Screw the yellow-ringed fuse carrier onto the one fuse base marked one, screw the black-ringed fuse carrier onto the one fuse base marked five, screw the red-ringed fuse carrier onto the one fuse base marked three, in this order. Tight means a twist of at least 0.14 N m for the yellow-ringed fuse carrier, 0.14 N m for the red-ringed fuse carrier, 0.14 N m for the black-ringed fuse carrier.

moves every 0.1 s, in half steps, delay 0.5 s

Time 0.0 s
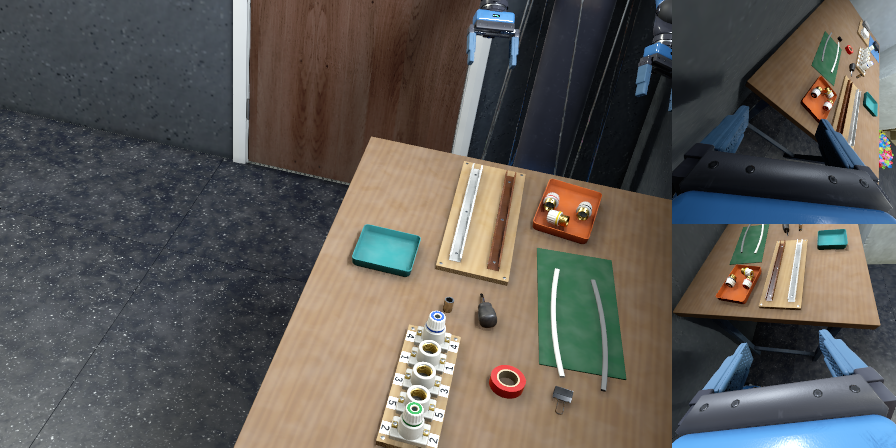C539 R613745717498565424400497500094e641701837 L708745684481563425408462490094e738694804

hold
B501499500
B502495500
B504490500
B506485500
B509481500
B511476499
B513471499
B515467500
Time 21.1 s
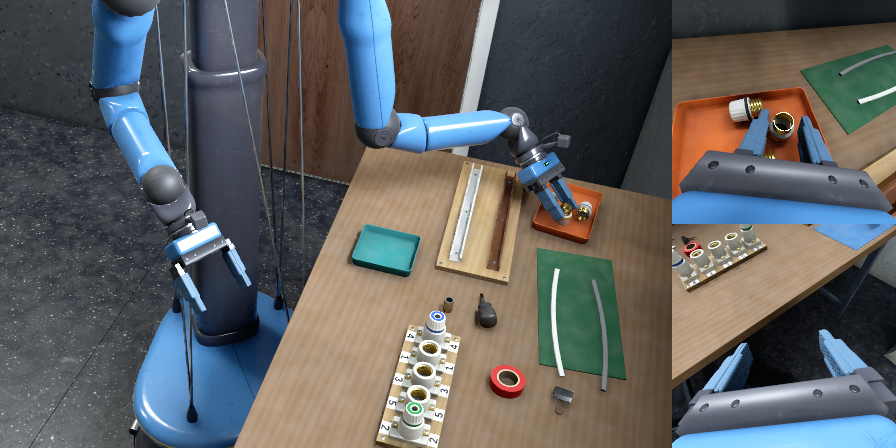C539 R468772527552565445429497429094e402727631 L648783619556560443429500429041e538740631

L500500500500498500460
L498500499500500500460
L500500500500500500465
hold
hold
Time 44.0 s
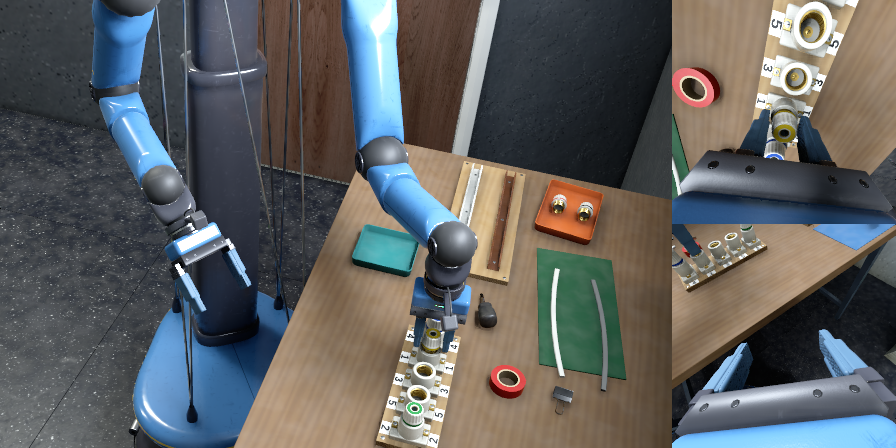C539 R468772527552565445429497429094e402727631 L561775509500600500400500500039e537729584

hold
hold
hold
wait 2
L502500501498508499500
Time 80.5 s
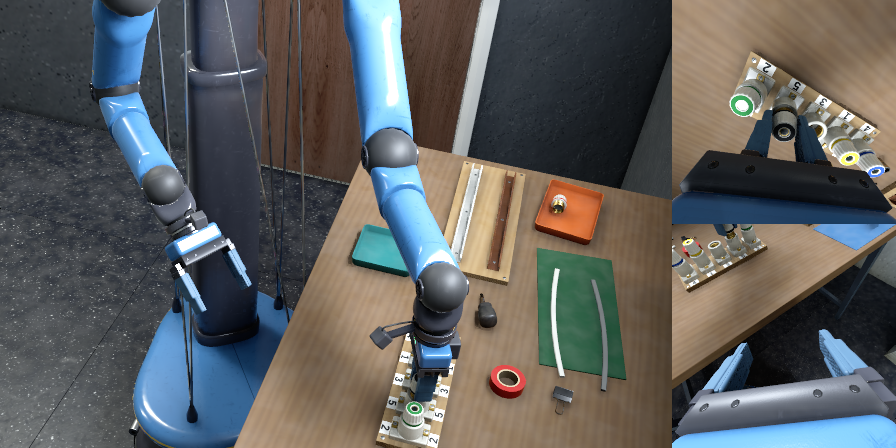C539 R468772527552565445429497429094e402727631 L554774482500600500513500599032e538710560

L498500503502610501500
L500500504502610501500
L501500503500610500500
L501500503501610498500
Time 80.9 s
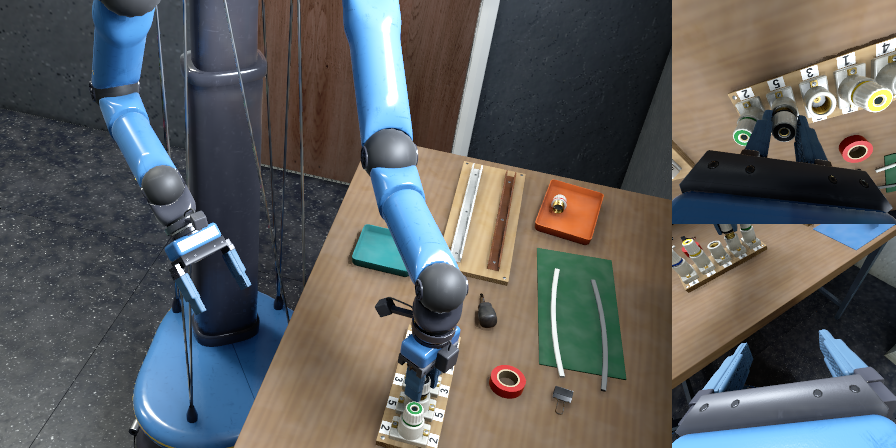C539 R468772527552565445429497429094e402727631 L554774482500600500583500556032e537711560

L502500504501610498500
L502500504500610500500
L502500504500610500500
L503500502501610498500
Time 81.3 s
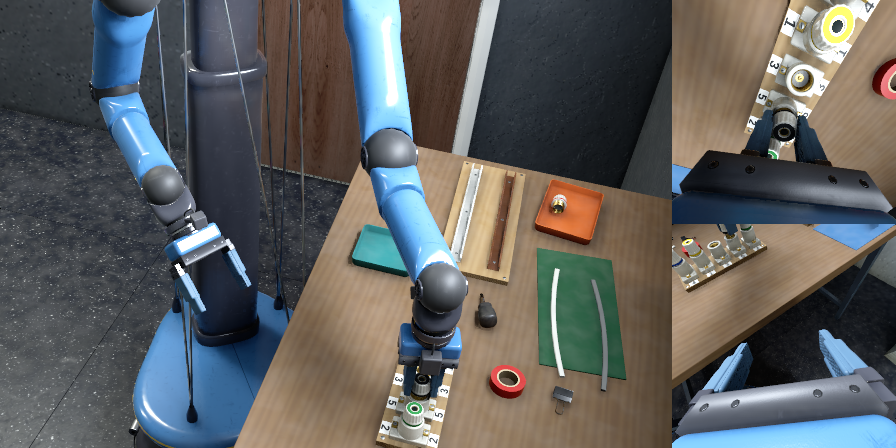C539 R468772527552565445429497429094e402727631 L554774482500600499597500476032e537711560

L503500502501610498500
L503500502500610500500
L504500500500610500500
L504500500498610499500
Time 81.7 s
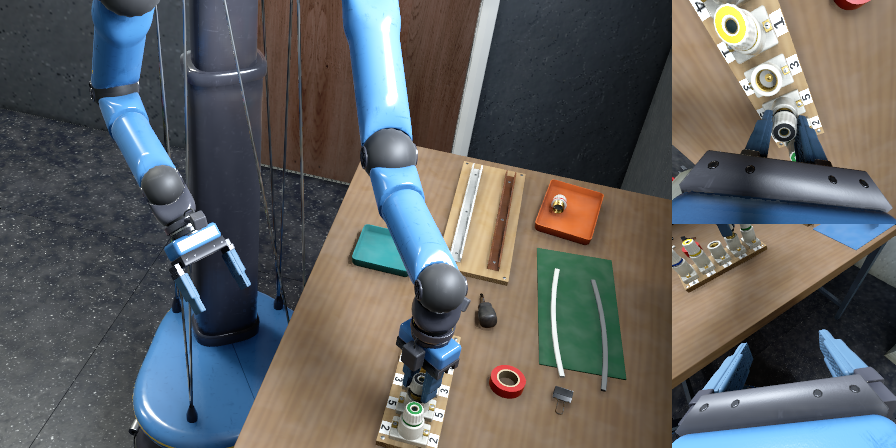C539 R468772527552565445429497429094e402727631 L553774482499600500547500412032e538711560

L504500500498610499500
L503500499498602499500
L503500499500562500500
L503500499500522500500
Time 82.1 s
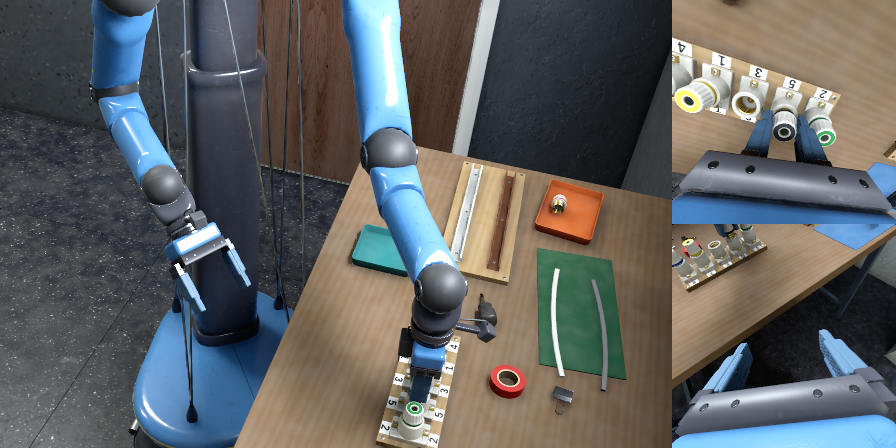C539 R468772527552565445429497429094e402727631 L553774482499600500466500406032e538710560

hold
hold
L503500499498498499510
L501500498498498499507
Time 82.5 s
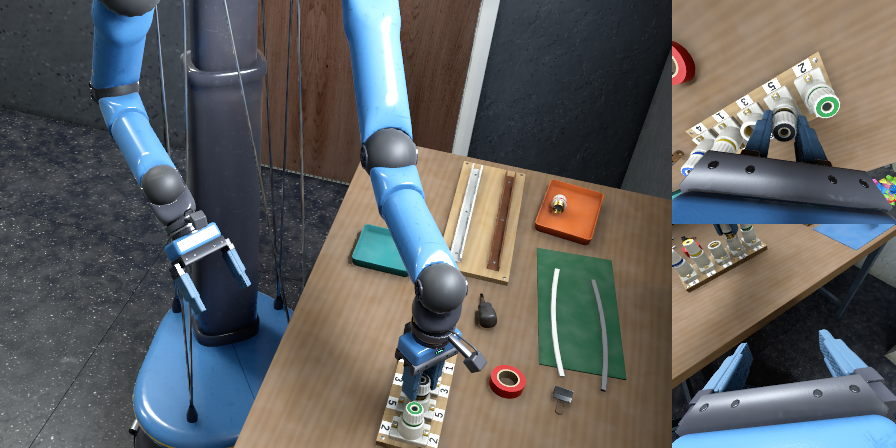C539 R468772527552565445429497429094e402727631 L554774482500600500410500456032e538710560

hold
hold
hold
hold
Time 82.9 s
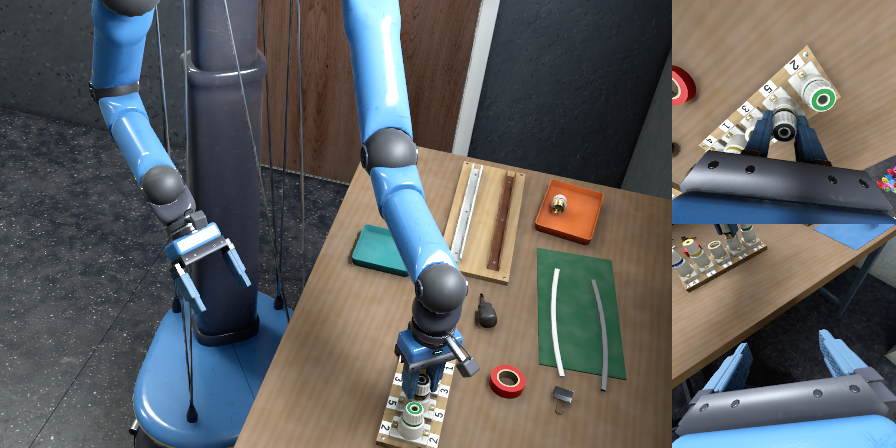C539 R468772527552565445429497429094e402727631 L554774482500600500408500460032e538711560

L500498500500492500500
L502498501500454500500
L502500501500412500500
L500500500500394500500
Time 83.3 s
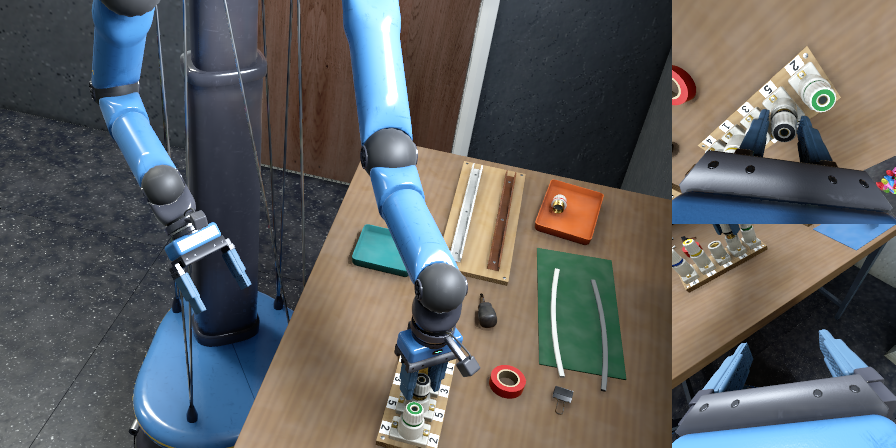C539 R468772527552565445429497429094e402727631 L554774482500600500409500459039e538711560

L500500500500390500500
L500500500500390500500
L499500502500390500500
L499498502500390500500
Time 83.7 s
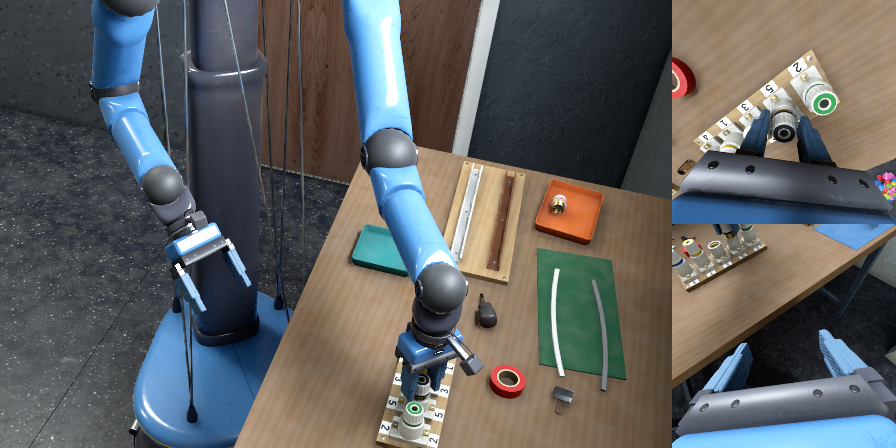C539 R468772527552565445429497429094e402727631 L554774482500600500421500438039e538711560

L500498500500390500500
L500500500500390500500
L500500500500390500500
L500500500499390502500
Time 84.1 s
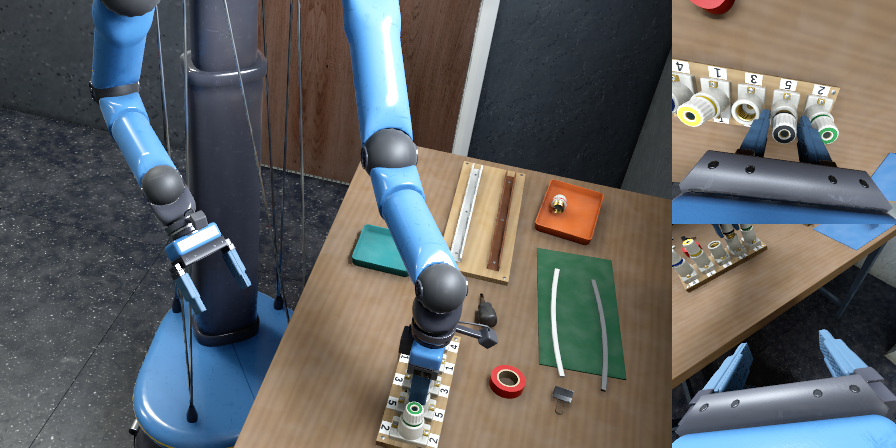C539 R468772527552565445429497429094e402727631 L554775482500600500492500400039e537711560

L500498500499390502500
L500500500500390500500
L500500500500390500500
L500500500500390500500
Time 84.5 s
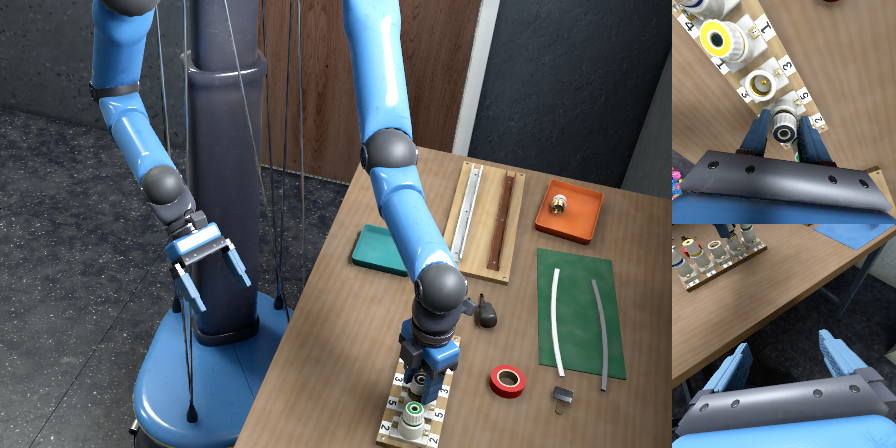C539 R468772527552565445429497429094e402727631 L554774482500600500569500428039e537711560

L500498500500390500500
L500498500500390500500
L500500500499390502500
L500500500499390502500
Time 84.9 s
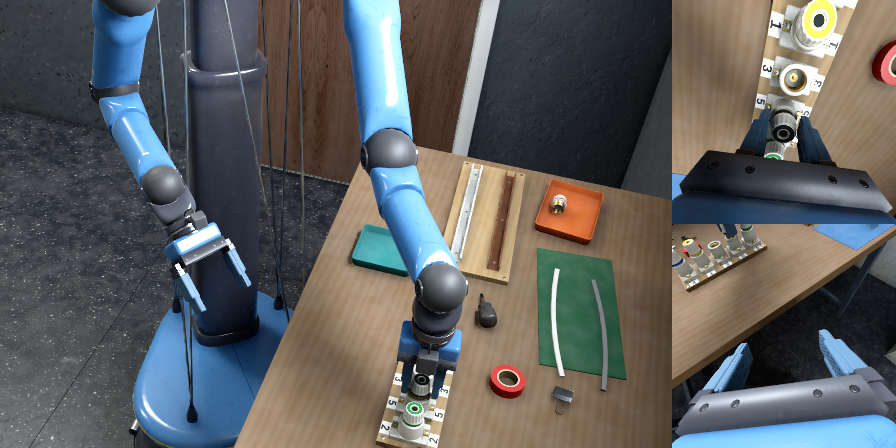C539 R468772527552565445429497429094e402727631 L554775482500600500600500503039e537711560

L499500502500390500500
L499498502500390500500
L500500500500392500500
L500500500500390500500
